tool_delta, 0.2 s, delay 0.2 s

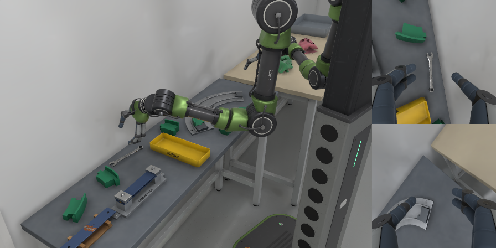R 346 755 1806, -48 80 36, 87 40 29, 70, tips 0 -44 146, 12 43 146, -12 43 146. L -245 729 1146, -51 86 7, -58 -40 71, 70, tips 0 44 146, 12 -43 147, -12 -43 147. Base. Camera 880, -1 52 86, 100 3 0

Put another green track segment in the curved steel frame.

R500500501500500500501t500500500i500500500m500500500 L494493516500500500501t500499500m500500500 B500500500
